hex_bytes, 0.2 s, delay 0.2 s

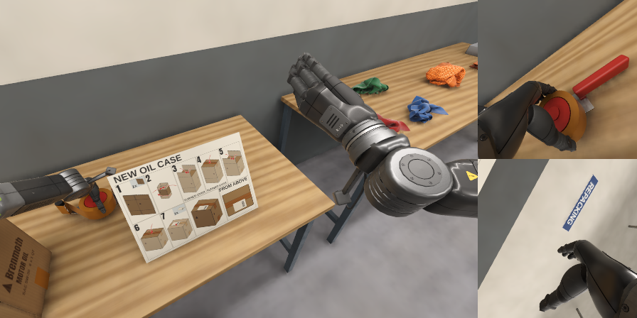R 161 186 394, 29 -7 95, -93 -26 27, 96, tips 15 -12 123, 21 106 124, 4 106 126, -13 106 122, -28 104 102. L -514 668 483, 0 100 0, 61 0 -80, 96, tips 17 12 123, 22 -105 124, 3 -103 125, -14 -100 121, -28 -98 105. Base. Head 0 43. Camera 1482, 0 69 72, 100 0 0

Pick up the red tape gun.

8008008008008008000048008008008008008008008008008008008008008008008068027EB80080080017F800800800800800800800800800800800800800800800800800800800800
